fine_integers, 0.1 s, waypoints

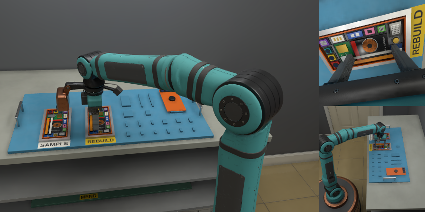R 524 386 36, 0 0 -100, -100 -7 0, 80. Camera -384 334 710, 82 -17 -55, -15 -99 8
52413,38640,3614,22943,-21438,-44,7957

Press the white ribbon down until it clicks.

52477,38615,2554,22977,-21442,11,7957
